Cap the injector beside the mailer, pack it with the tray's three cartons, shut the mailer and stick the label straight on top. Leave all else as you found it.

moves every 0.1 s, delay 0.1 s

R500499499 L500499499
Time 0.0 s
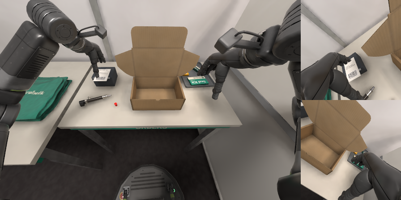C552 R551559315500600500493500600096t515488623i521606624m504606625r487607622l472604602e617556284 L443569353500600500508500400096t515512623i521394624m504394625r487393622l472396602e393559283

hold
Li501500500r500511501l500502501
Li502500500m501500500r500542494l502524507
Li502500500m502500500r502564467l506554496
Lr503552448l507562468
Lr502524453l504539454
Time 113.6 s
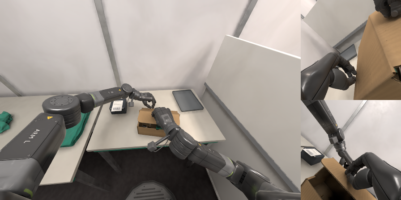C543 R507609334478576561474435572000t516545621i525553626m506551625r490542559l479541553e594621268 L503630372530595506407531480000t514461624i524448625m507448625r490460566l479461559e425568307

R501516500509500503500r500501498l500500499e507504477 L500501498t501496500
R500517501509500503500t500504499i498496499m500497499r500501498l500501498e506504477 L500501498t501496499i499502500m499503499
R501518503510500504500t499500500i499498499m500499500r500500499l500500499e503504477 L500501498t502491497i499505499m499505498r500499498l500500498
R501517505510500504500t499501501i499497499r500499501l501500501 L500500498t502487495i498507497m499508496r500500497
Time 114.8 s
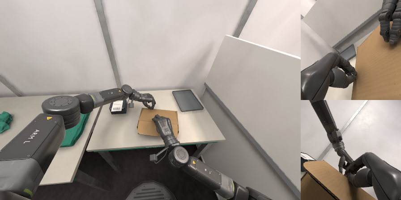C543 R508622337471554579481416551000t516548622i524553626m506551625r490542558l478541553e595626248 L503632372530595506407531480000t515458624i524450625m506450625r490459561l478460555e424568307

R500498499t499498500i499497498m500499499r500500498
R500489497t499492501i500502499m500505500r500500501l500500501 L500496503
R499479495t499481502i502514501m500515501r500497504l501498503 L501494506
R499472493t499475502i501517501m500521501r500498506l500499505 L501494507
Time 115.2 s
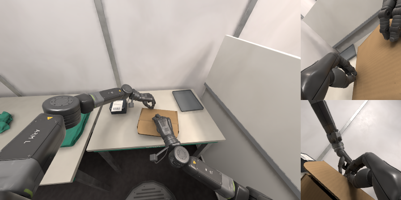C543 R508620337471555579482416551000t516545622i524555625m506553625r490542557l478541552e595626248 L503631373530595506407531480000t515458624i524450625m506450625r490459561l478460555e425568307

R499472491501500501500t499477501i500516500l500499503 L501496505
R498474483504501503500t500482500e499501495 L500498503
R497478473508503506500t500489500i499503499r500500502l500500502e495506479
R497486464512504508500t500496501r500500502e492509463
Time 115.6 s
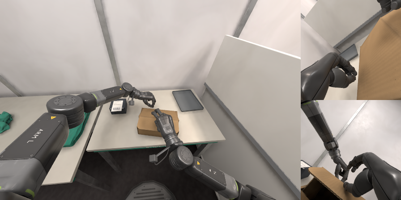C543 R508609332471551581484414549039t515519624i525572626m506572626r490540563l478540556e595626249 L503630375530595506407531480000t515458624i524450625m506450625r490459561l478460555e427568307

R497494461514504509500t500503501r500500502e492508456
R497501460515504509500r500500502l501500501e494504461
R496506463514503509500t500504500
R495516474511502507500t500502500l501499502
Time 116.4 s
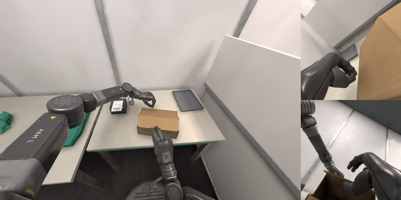C543 R505616313470522593503403524037t515521625i524572625m506573626r490540566l478539559e592628232 L503630375530595506407531480000t515458624i524450625m506450625r490459561l478460555e428568308

hold
hold
hold
R502495507t500501500i499499500m500499500
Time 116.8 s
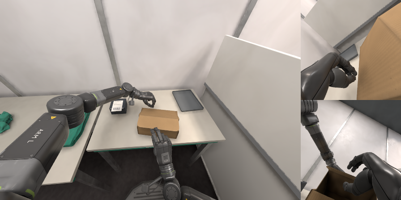C543 R505618313470522593503403524037t515521625i524572625m506573626r490540566l478539559e591629233 L504630375530595506407531480000t515458624i524450625m506450625r490459561l478460555e428568308

R503492515t500506499i499497500m500497499
R503492519t500503500i500498500
R502495518t500503500
R502497515t500507499i500496499m500496499r500500498l501500499
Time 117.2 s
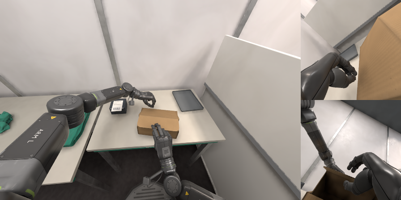C543 R506616319470522593503403524031t515524624i524570625m506570625r490540566l478539559e591629235 L503630375530595506407531480000t515458624i524450625m506450625r490459561l478460555e428568308

R502498512t500501500i500499500m501500500r500500501l501500500
R501499507t500505499i499497500m500498500r500500499l500500499
Rt500497501i500500501m500500501r500500501l500500501
hold
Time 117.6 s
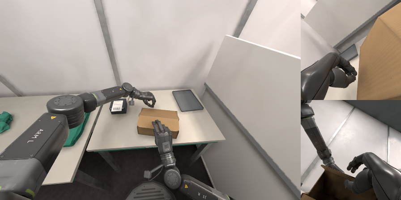C543 R507616323470522593503403524025t515528624i523568625m506568625r490540565l479539559e591629238 L503630375530595506407531480000t515458624i524450625m506450625r490459561l478460555e428568308

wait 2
Rt500506500i500493500m500495500
hold
Rt500506500i500493500m500495500
Rt500506500i500493500m500495500
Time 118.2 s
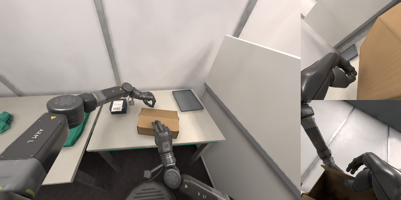C543 R507616323470522593503403524018t515531625i524562626m506564625r490540566l479539560e591629238 L503630375530595506407531480000t515458624i524450625m506450625r490459561l478460555e428568308

Rt500505500i500493500m500495500
Rt500505500i500493500m500495500
Rt500506500i500493499m500495500
Rt500506500i500496499m500495500
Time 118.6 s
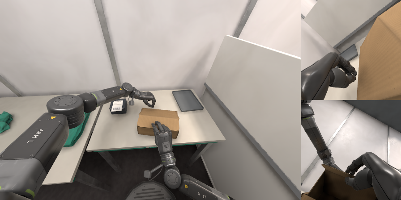C543 R507616323470522593503403524006t515536625i524555626m506558626r490540566l479539560e591629238 L503630375530595506407531480000t515458624i524450625m506450625r490459561l478460555e428568308

R500496502t500506500i500498499m500494500
R501488507t500503499i499498499m500499499
R501482513t500509497i499495498m500498498l500500499
R502481516t501514495i498492498m500496497r500500497l500500497
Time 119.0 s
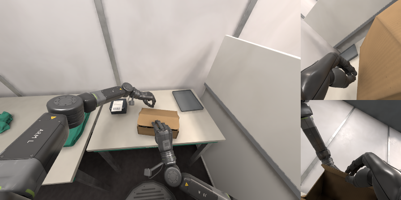C543 R507613325470522593503403524001t515539625i524553626m506555626r490540566l479539560e591629239 L503630375530595506407531480000t515458624i524450625m506450625r490459561l478460555e428568308

R502484518t501517494i498490497m500493497l501500497
R502488519501500500500t501516494r500500497
R502496518505500500500r500500497l501501498
R502507517510500499500i497491496l500500498
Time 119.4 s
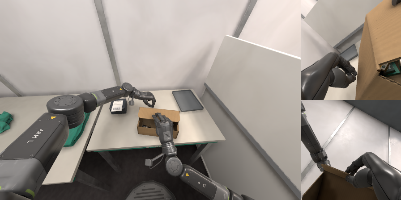C543 R508607332470521593503403523000t515540625i525553626m507554625r490540563l479539557e590629243 L503630375530595506407531480000t515458624i524450625m506450625r490459561l478460555e428568308

R502517516514500498500m499494497r500500497l500500498
R502522515517500497500r500500497l500500498 L500500499500500500500
R501522513516500497500
R501518512513500497500t502515494r500501497l500501498
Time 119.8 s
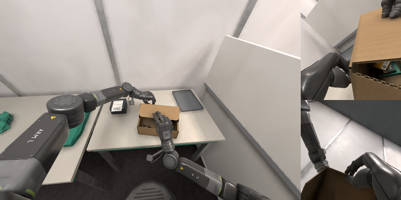C543 R509612338471501596501400501000t515540625i525554626m507558625r491540559l479540554e590628252 L503629376530595507407531480000t515458624i524449625m506449625r490459561l478460555e428568308

R501513509508500498500
hold
R500506504r499501499l500501499
hold
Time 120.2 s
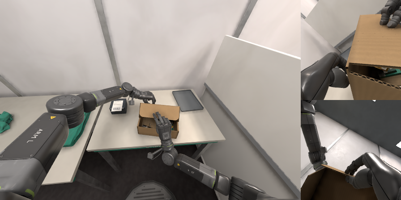C543 R509614340471489595499401489002t515540625i525554626m507559626r490541557l479541552e589627257 L503629376530595507407531480000t515458624i524449625m506449625r490459561l478460555e428568308

hold
R499500501t502508497i498495498m499494498 L500502497
R499497498t501500500i500499500m500499500r501500500l500499500 L500503497
R499498498494499499500t500499500i500501500m500501500
R499501499491499498500t500498500i500502500m500503500
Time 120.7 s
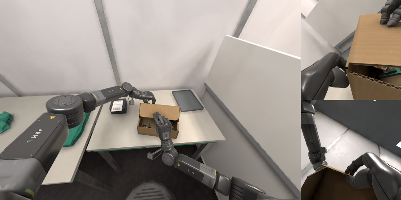C543 R509613339471490595499401490002t515539624i525554626m507559626r490541557l478541552e589627256 L503629375530595507407531480000t515458624i524450625m506449625r490459561l478460555e427568308

R500502499487499496500t500498500i500502500m500503500
R500503498485500495500t500497500i500502500m500503500
R500503497483500495500t500491500i500509499m500508500r499499504l501499502 L500503497
R500505496481499495500t500485499i499516498m499513499l501499505
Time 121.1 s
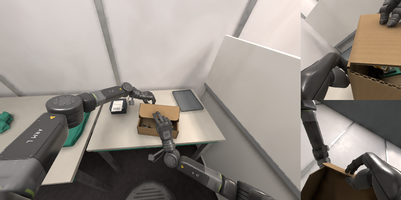C543 R509614339470506595495400505010t514536625i525558627m508563626r491541557l478540552e592627252 L503629375531595507407531480000t515458624i524450625m506449625r490459561l478460555e427568308

R501505496480499494500t501488499i498516497m499512499 L500503497
R501504496481499494500t500494500i498508499m498508499r500500505 L499503497
R500503496481499495500i499499500l500500502
R500503496481499495500t500501500i500496501m498499500r500500504l500500502 L499503496
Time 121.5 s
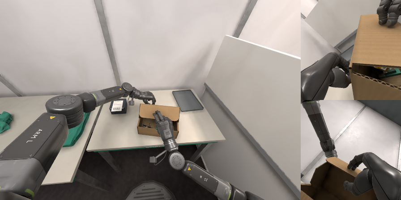C543 R509617337471533590487406531038t515523624i524574624m507579625r490540562l479539556e593627244 L503629375531595507407531480000t515458624i524450625m506449625r490459561l478460555e427568308

R500504497482499495500t500501500i500496501m499496500
R500505498484499495500m499495501l500500502 L500503497
R500505499488500497500m499495501r500500501 L500503497
R500504499491500498500m500495501
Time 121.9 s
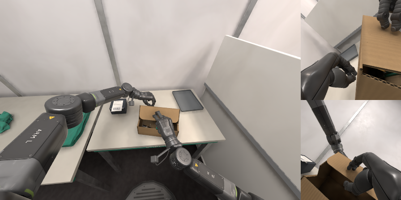C543 R509619335472555579481416551035t515524624i524570626m506577624r490540565l479539558e595627245 L503630374531595507407531480000t515458624i524450625m506449625r490459561l478460555e427568308

Rm500497501
R501502501m500498501
hold
hold
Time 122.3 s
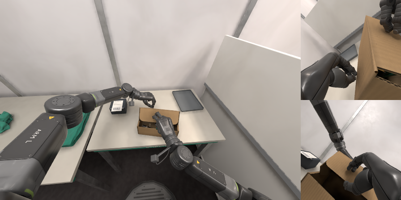C543 R509620334472561574479421557032t515524624i523569626m506572625r490540566l478539559e596626247 L503630374530595506407531480000t515458624i524450625m506449625r490459561l478460555e426568308

R501502502498501499500t500505500i500494500m500496501 L500502498
R501502503 L500503497
R501503504i500494500m500496501
R501506504500500500500t500504500i500494500m500496501 L499503497
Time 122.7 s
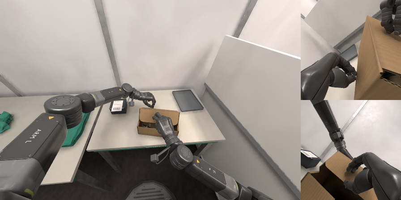C543 R509620334473562574479422558023t515528624i523564626m506567625r490540566l478539559e596626248 L504630374530595507407531480000t515458624i524450625m506449625r490459561l478460555e426568308

R501507505502500501500t500504500i500494500m500496501 L499504497
R501507505t500504500i500494500m500496501
R500505505503501501500t500504500i500494500m500496501 L500503497
R501504505504501501500t500504500i500494500m500496501
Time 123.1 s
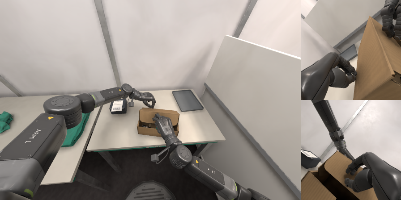C543 R509622335472560575479420556012t515532624i524557626m507560624r490540566l478539559e595626247 L503630373531595507407531480000t515458624i524450625m506449625r490459561l478460555e426568308

R501504505504501501500t500505500i500494499m500497501 L500503497
R501503505503501501500t500505500m500497501
R500502504502501501500t500505500m500497501
R500500504502501501500t500505500i500499500m500497501
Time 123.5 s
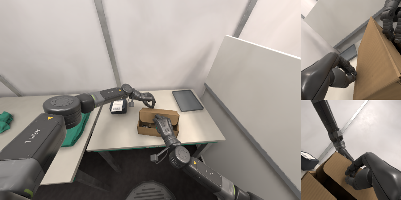C543 R508622337471556578481417552000t515538624i524551625m507554624r490540566l478539559e594627245 L503631373530595507407531480000t515458624i524450625m506449625r490459561l478460555e425568308

R500500504i500501500m500500501 Lt501494498i499503499m500503498
Rt500505498i499497499m499500500r500500499 Lt501489496i498505498m499506497r500499499l501500499
Rt501510496i499495498m499498499r500500497l501500498 Lt502486494i498507497m499507496r500499498l500499498
Lr500499497
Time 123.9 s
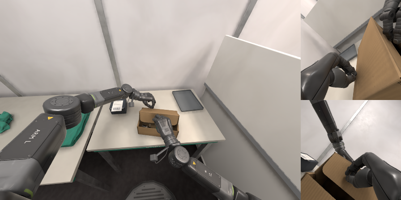C543 R508622337471554579481416551000t515541624i523551625m506550624r490540566l478539559e593628244 L503631373530595507407531480000t515457624i523450625m506450625r490459561l479460555e425568308

Rt500503499i500498500m500500501r500500497l501500497 Lt502487495l500499498
R501503501r500500497 L500502495r500499497l500499498
R501507498500500500500l500500498e502499497 L499501490
R501512496i499498499r500501498l500501498e502500494 L498499486i498506498e486498496
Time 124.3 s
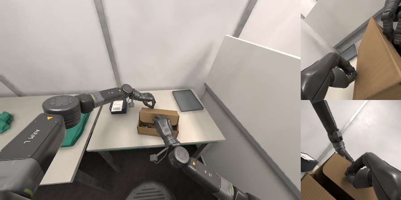C543 R508622337471554579481416551000t515541624i524550626m506549623r490540562l479539556e592628244 L503631372530595507407531480000t515456623i524450625m506450625r490458557l478458552e425568307

R501514495 L497498484t501491497i498505499m500505498r500499498l500500498
R500515495 L498499483t501498500i499502500m500501500l500500499
R500515496501501500500 L498499483t501499499i500502499r500500501l501501501
R500515497 L498501483t501495498i499503498m500503498r500501504l501502503
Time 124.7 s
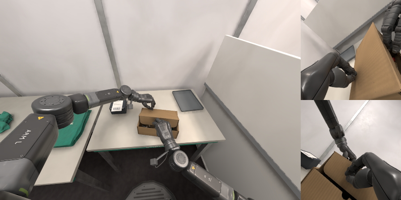C543 R508627334470554579481416551000t515541624i524550625m506549624r490541560l479540555e592628241 L503629367530595507407531480000t514457624i523450626m506449626r490457555l478458550e419566306

R500515498 L498502483t502491497i499505498m500506497
R501513499500500500500 L498503486t503487496i498505498m499507496r500500501l500500501
Lr499500498l500499499
Lt503491497i499502499m499506497
